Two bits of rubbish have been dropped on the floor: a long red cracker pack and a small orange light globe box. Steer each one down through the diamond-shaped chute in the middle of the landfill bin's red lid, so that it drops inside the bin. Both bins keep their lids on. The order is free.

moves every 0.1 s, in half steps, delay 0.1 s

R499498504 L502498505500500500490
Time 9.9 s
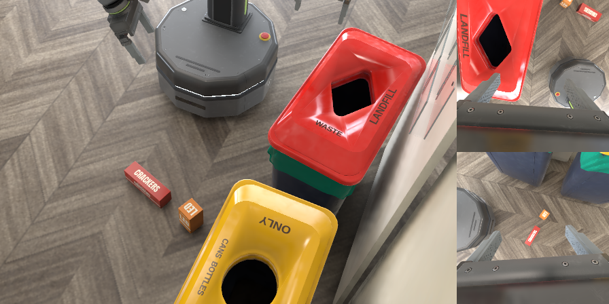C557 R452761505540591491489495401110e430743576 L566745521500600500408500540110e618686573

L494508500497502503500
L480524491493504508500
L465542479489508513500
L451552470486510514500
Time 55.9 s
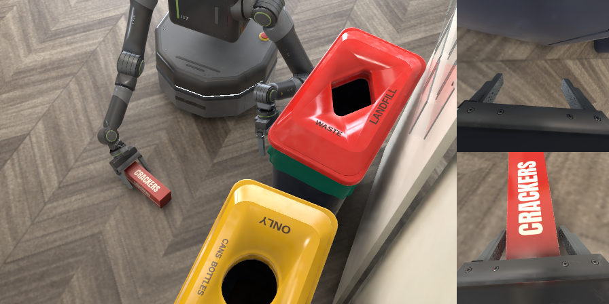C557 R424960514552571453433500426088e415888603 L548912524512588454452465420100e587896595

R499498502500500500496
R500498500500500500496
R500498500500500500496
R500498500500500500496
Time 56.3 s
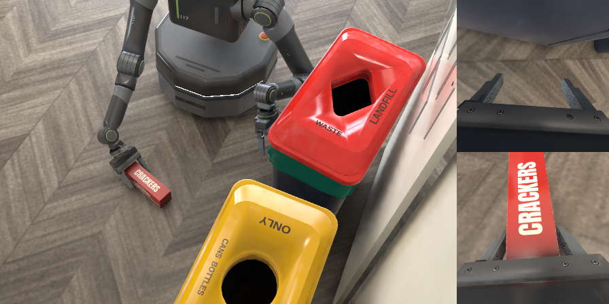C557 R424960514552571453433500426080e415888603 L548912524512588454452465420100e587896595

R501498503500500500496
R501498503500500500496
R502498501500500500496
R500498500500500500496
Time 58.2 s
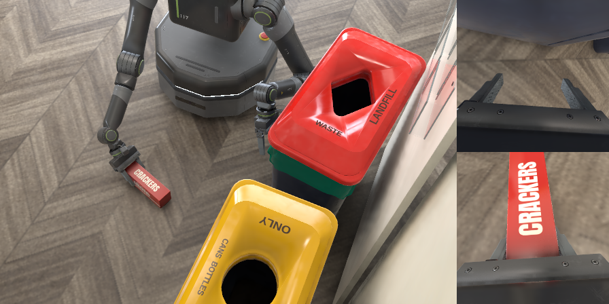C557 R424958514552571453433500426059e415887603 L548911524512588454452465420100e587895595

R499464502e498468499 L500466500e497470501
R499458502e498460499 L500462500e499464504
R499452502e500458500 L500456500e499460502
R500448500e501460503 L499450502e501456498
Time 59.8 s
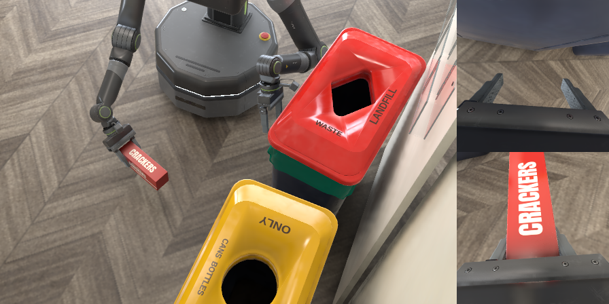C557 R424922514552571453433500426059e415853604 L548874524512588454452465420100e588859594

R500454500e499456497 L500458500e497460501
R500454500e499456497 L499456502e497460501
R499454502e500458500 L499454502e498460499
R501454503e500458500 L500456500e498460499
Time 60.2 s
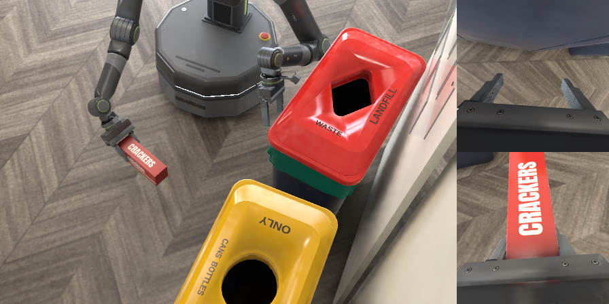C557 R424912514552571453433500426059e415844604 L548865524512588454452465420100e588850594

R501456503e499456497 L500458500e497460501
R500454500e499456497 L499456502e498460499
R500454500e499458497 L501456503e498460499
R499456502e499458497 L502458501e497460501
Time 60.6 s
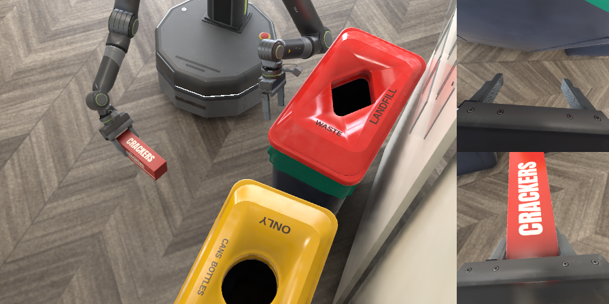C557 R424903514552571453433500426059e415835604 L548856524512588454452465420100e588841594

R499454502e498458499 L500456500e498460499
R499456502e499458497 L499456502e496462501
R499456502e499458497 L499456502e498462499
R499456502e499458497 L499460502e497462501
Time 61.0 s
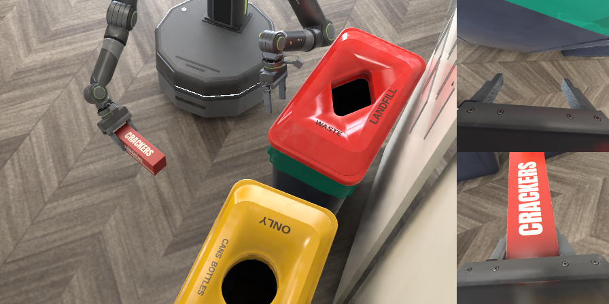C557 R424894514552571453433500426059e415826604 L548847524512588454452465420100e588832594

R501454503e499458497 L500458500e497462501
R501456503e499456497 L499458502e496460501
R502456501e499454496 L499456502e497460501
R500454500e499456497 L499456502e498460499
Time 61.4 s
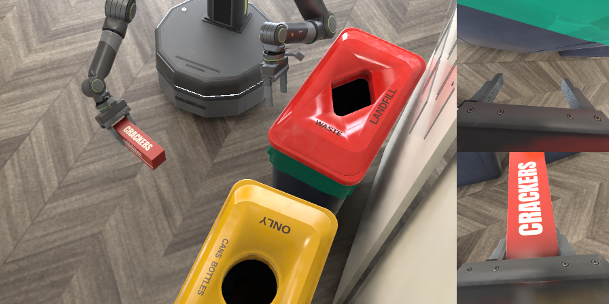C557 R424885514552571453433500426059e415817604 L548838524512588454452465420100e588823594

R499454502e499458497 L500458500e498462499
R499456504e499458497 L500458500e498462499
R499456502e497456497 L499458502e497462501
R499456502e499456497 L499456502e497460501
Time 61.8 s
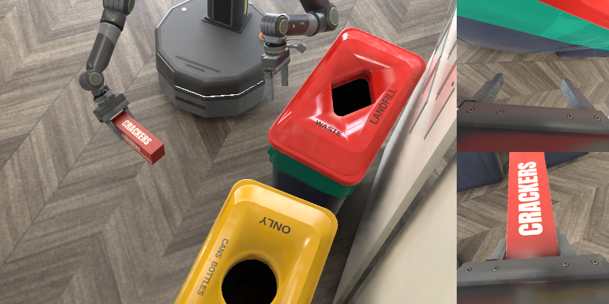C557 R424876514552571453433500426059e415808604 L548829524512588454452465420100e588814594

R499454502e499456497 L499456502e498460499
R501454503e499456497 L499456502e498460499
R501456503e498454495 L501458503e497460501
R501462503e497450490 L501462503e494462506
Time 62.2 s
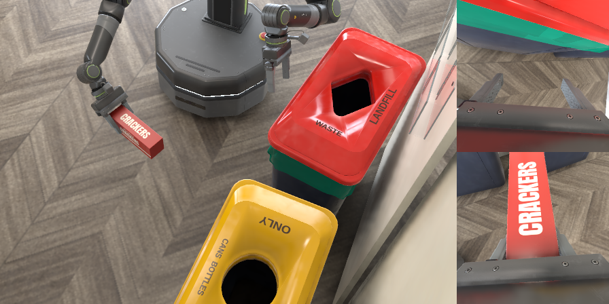C557 R424867514552571453433500426059e415799604 L548820524512588454452465420100e588805594

R499468502e496450488 L499470502e493468508
R499474502e497464490 L499478502e494478504
R499482502e498480495 L499484502e496486501
R499486502e499490497 L499488502
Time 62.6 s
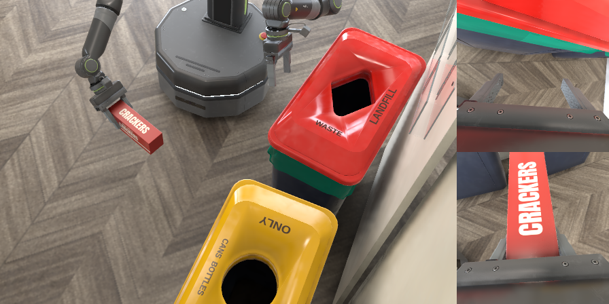C557 R424861514552571453433500426059e415789603 L548813524512588454452465420100e587797596

Re499496497
hold
hold
R510480501496492501500 L485498501499500508500
R520464503492482504500 L466498501502498518500
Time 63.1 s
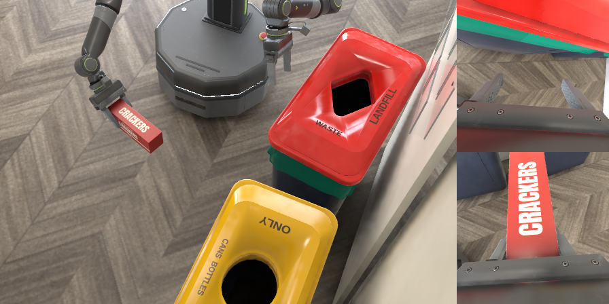C557 R424860514552571453433500426059e415788603 L548812524512588454452465420100e587796596

R530452504490474505500 L453498502505496523500
R534444506489472507500 L444498503505496527500
R538436505488470509500 L437498503506496532500
R540432508488468509500 L433496504507496534500
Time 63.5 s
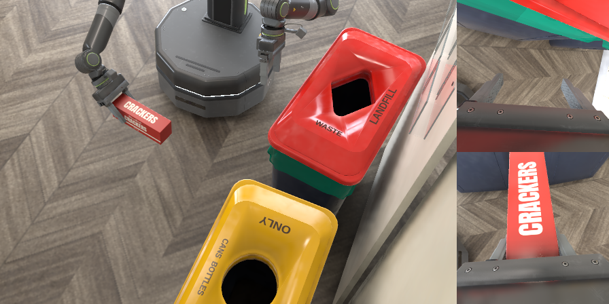C557 R430851515557571458447492415059e418791605 L538812524498590457460460418100e584798594

R541430510488466511500 L431496503506496536500
R541430510486466510500 L429494502506496536500
R541432510486470510500 L431494503507494534500
R538434511488472509500 L431492503509494535500
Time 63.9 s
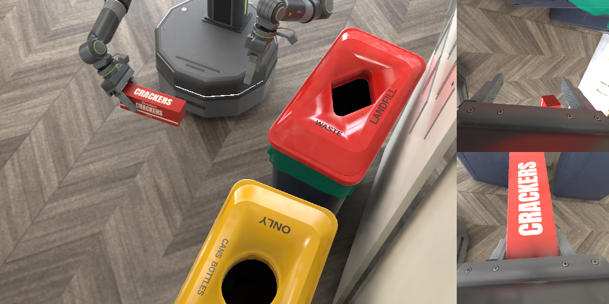C557 R439836516560573467471480406059e423792606 L524812524476589462474456414100e579800592

R534438512490472509500 L433490504509496535500
R533442509490474509500 L434490502507496534500
R528448510491478507500 L435490503507496534500
R526454509492482506500 L439490504508496532500
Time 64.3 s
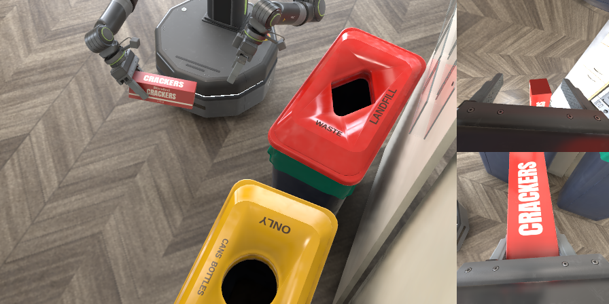C557 R447823518560576473493472404059e429792604 L509811525455582466489457411100e573802592

R520460509492484506500 L446490502509496529500
R518466509494486504500 L453490502508498526500
R509480505497492501500 L457492502507498524500
R504490501 L463492504505496521500
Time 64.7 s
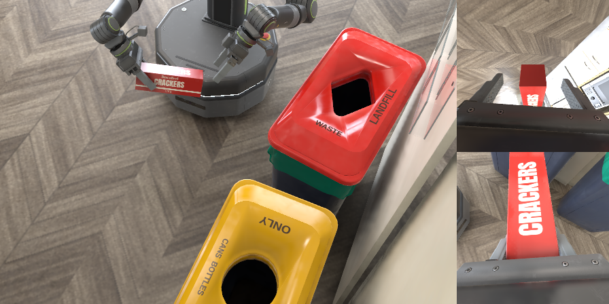C557 R452815520559577477507466406059e433790602 L497809525438573470500462408100e568805594

L467492503504496518500
L474492501504498514500
L485494501501500509500
hold
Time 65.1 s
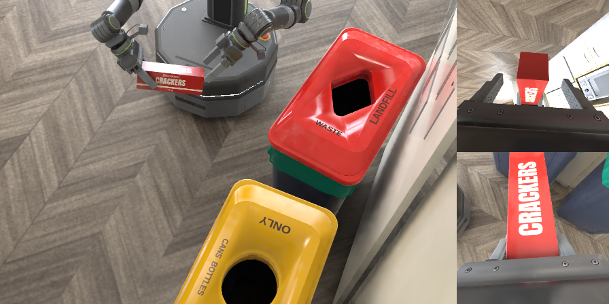C557 R452814520559577477508466406059e433790602 L490808525429565471508466406100e564806596

hold
hold
L484512497
L467526491
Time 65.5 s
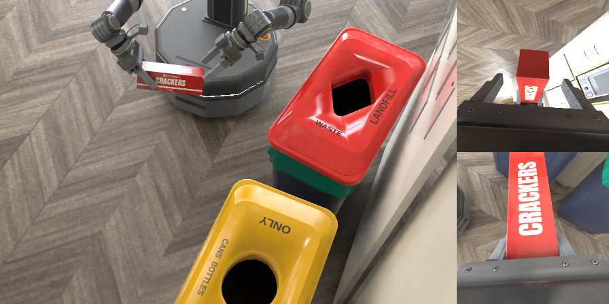C557 R452814520559577477508466406059e433790602 L489808525428564471508466406100e563806596

L458532487
L460534486
L464530487
L468526489
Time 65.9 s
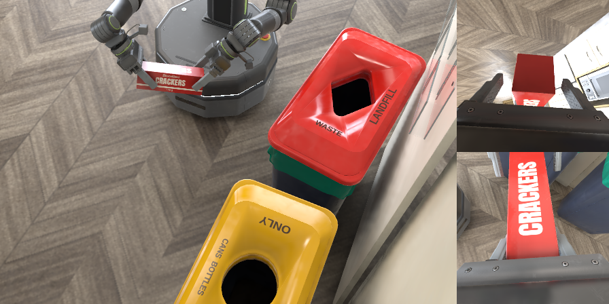C557 R452814520559577477508466406059e433790602 L480816522428564471508466406100e552809597

L474520491
L481516493
L490508499
hold
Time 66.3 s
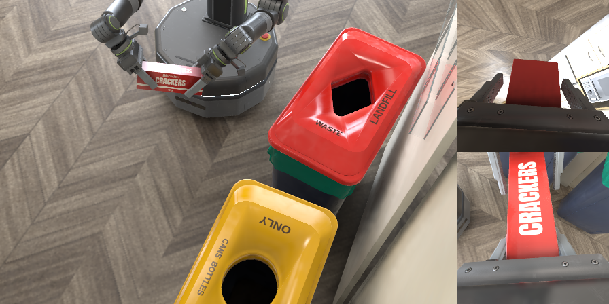C557 R452814520559577477508466406059e433790602 L475820520428564471508466406100e545809598

L499498502
L500498500501498498496
hold
hold
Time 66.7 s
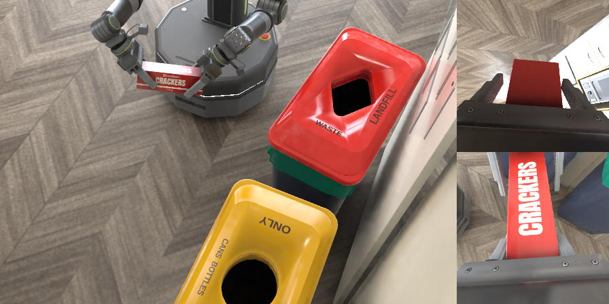C557 R452814520559577477508466406059e433790602 L475820520429564471508466406100e544809598

hold
hold
L499498502500500500496
hold
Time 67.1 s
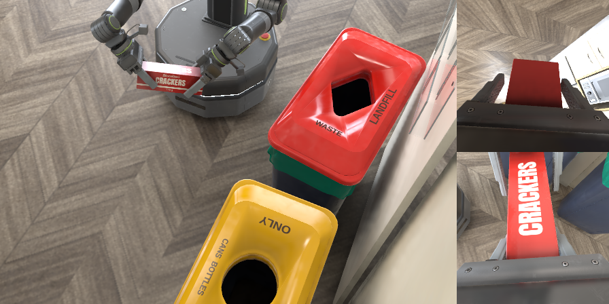C557 R452814520559577477508466406059e433790602 L475820520429564471509466406092e544809598

L499498502498502499496
hold
L501498503500500500496
hold
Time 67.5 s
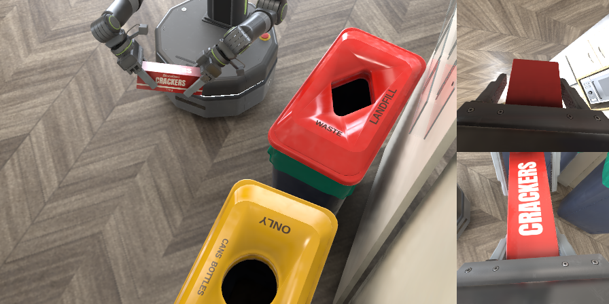C557 R452814520559577477508466406059e433790602 L475820520429564471508466406084e544809598

L499498502500500500496
hold
L499498502500500500496
hold
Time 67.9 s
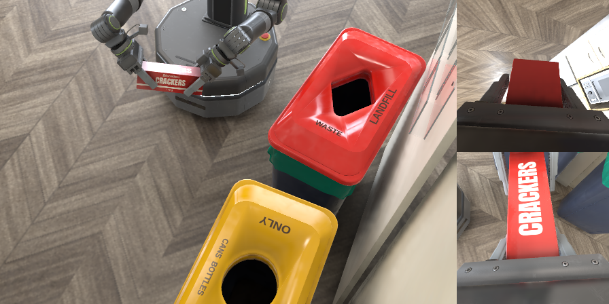C557 R452814520559577477508466406059e433790602 L475820520429564471508466406076e544809598

L499498502500500500496
hold
L499498502500500500496
hold
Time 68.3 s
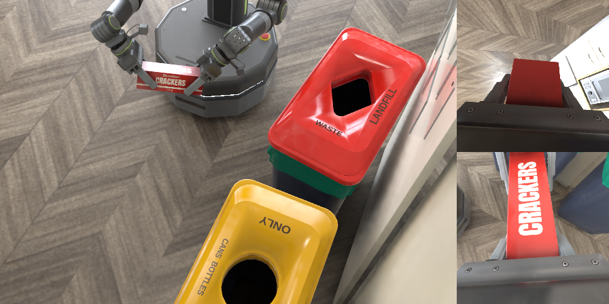C557 R452814520559577477508466406059e433790602 L475820520429564471508466406068e544809598

L500498500499500502496
hold
L501498503498500499496
L499498502
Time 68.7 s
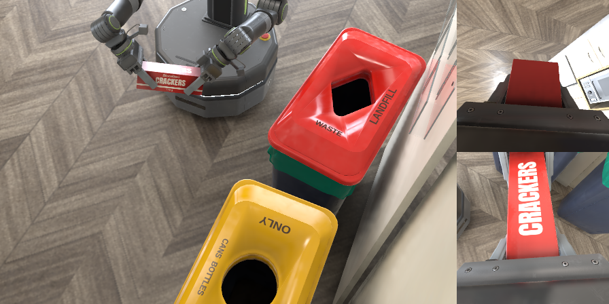C557 R452814520559577477508466406059e433790602 L475820520429564471508466406060e545809598

L499498502500500500496
hold
R499498502500500500506 L499498502500500500496
hold
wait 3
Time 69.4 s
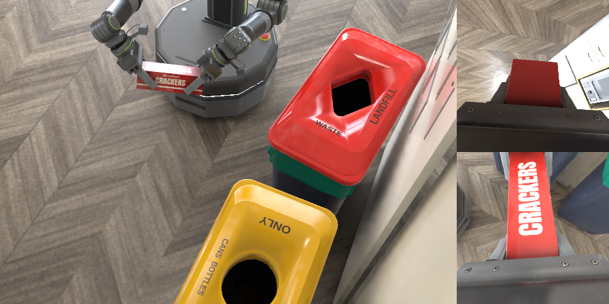C557 R452814520559577478508466406059e433790602 L475820520429564471508466406059e544809598

hold
R501498503500500500540
R501498503500500500540
R501498503500500500540
R499498502500500500540
R499498502500500500534
hold
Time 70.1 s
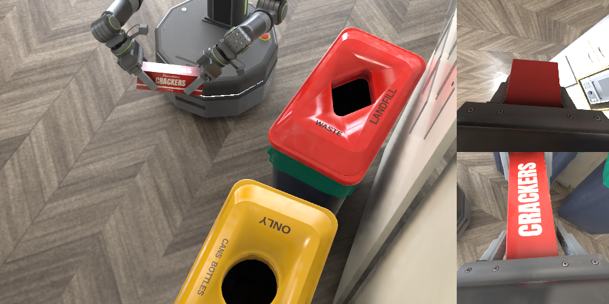C557 R452814520559577478508467406087e433790602 L475820520429564471508466406059e544809598

hold
hold
R490492503
R473482505
R453472507 L514500503
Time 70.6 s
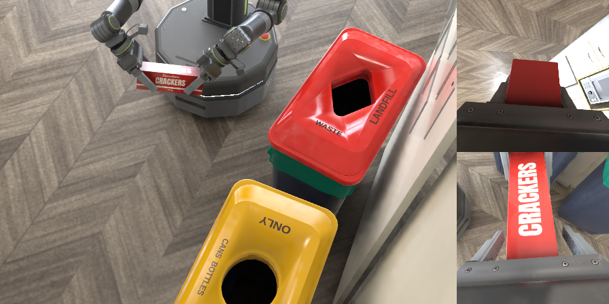C557 R451814520559577478508467406100e432790602 L475820520429564471508466406059e544809598

R442466509 L539504503
R440462508 L566502504498498499500
R442462509 L585494507494498494500
R444464510 L595482508487498489500
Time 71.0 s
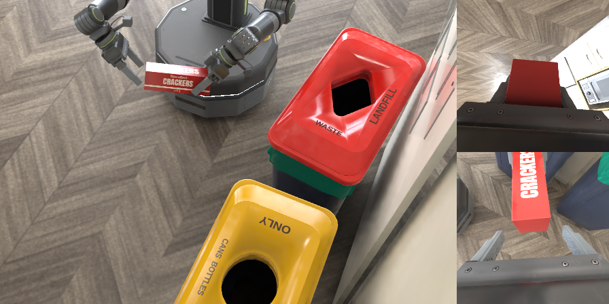C557 R440807521559577478508467406100e422789601 L483821520430564470508466406059e553809598

R446466508 L599470508484498484500
R453470507 L599460508484498479500
R458474506 L597450502483498477500
R468480506 L592444497483498475500
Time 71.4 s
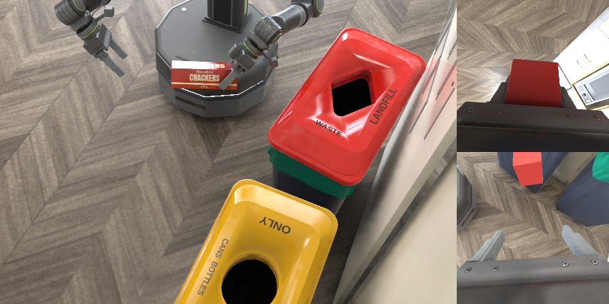C557 R428800523559577478508467406100e412785601 L504816521438569462505455411059e577802599

L589438493487500472500
L583434487488500468500
L579428481490500467500
L574426477493500466500
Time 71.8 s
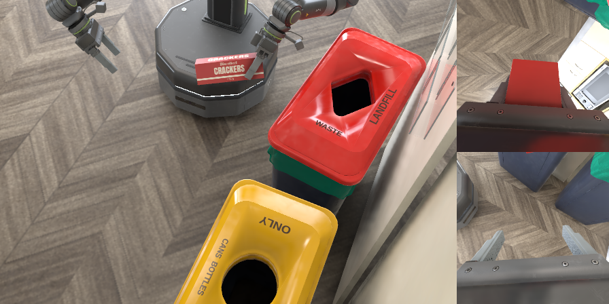C557 R424798523559577478508467406100e408784601 L524803519454576454494446416059e601784591

L569426473494500464500
L567426473496500464500
L564424474497498465500
L564424474497498465500
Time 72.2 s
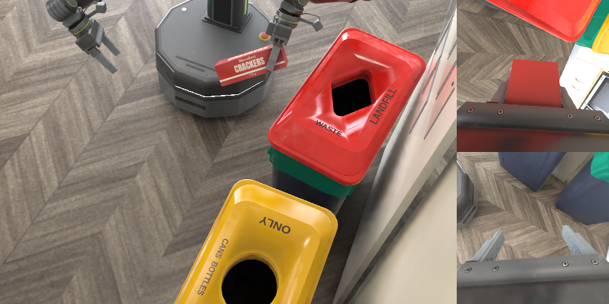C557 R424798523559577478508467406100e408784601 L540787513476584451479446419059e614758576

L564426474496498464500
L566426475498498463500
L568428475500498464500
L568432475499498466500
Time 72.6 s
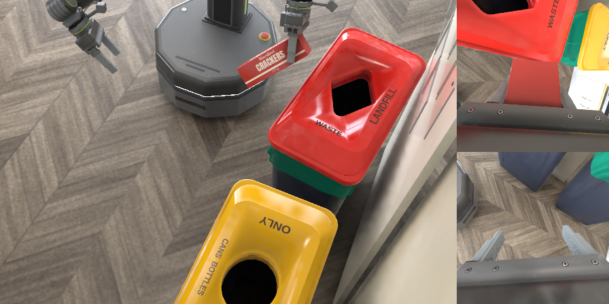C557 R425798523559577478508467406100e408784601 L554772507500586449465453419059e617738569

L571436479497498465500
L573442479500498464500
L574450482502498465500
L576460484502498465500
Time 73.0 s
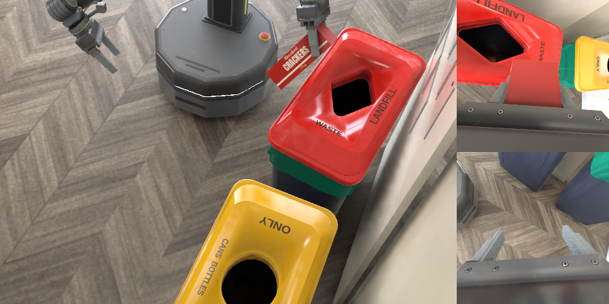C557 R425798523559577478508467406100e408784601 L570758501524583449455464419059e617727567

L574466488502498465500
L573476492504498465500
L570484495506498466500
L564492499504498470500
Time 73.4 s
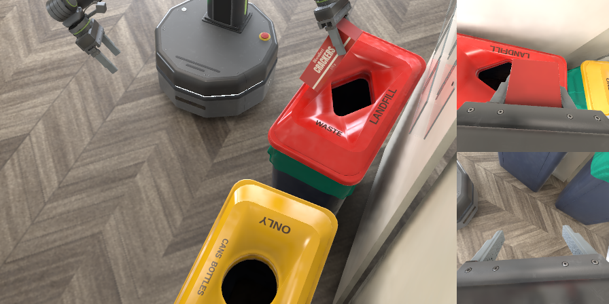C557 R425798523559577478508467406100e408784601 L586751498546574452448479417059e618723568

L556498503503498473500
L551502505504498476500
L546508508505498479500
L535516510506500483500
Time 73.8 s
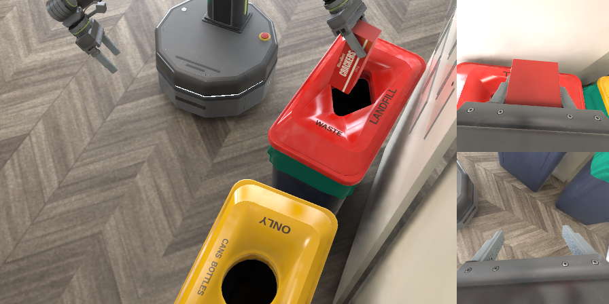C557 R425798523559577478508467406100e408784601 L599751497562564455446493416059e619722570

L518526509
L506524506501500498500
L502510505
hold
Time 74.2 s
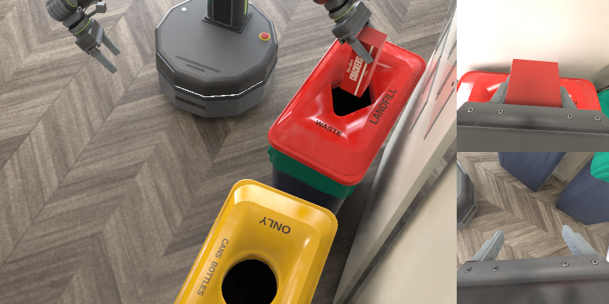C557 R425798523559577478508467406100e408784601 L604757498567560457446500416059e620725572

hold
hold
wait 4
L502516507
L502538507
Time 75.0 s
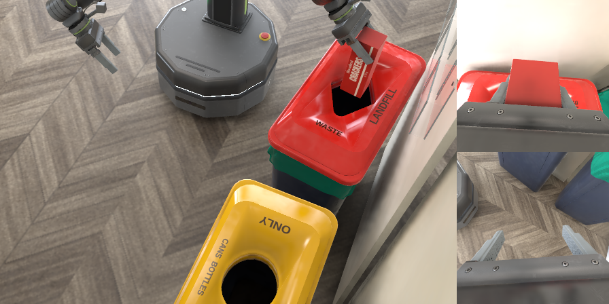C557 R424798523559577478508467406100e408784601 L604757498567560457446500416059e620725572

L502556507
L500564506
L499564504
L499560504
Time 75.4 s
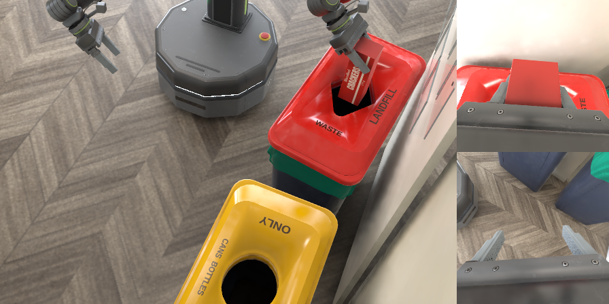C557 R425798523559577478508467406100e408784601 L604769498567560457446500416059e620739574

L499552504
L499542504
L499524504
hold
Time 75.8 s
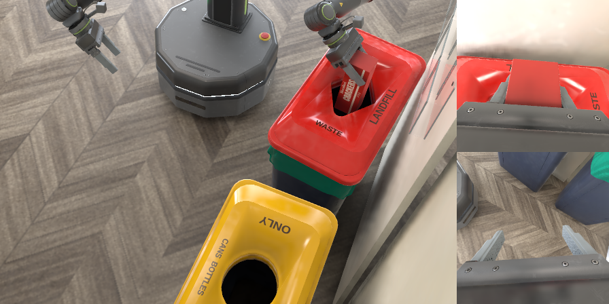C557 R425798523559577478508467406100e408784601 L604781498567560457446500416059e616754576

hold
L499494502
hold
hold
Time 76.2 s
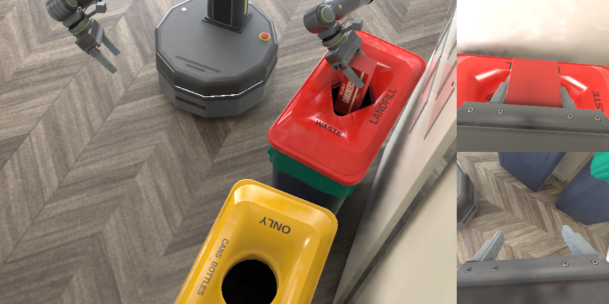C557 R424798523559577478508467406100e408784601 L604782499567560457446500416059e616755577

L499496502
L497496501
L497496501
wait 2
L501496503498500499527
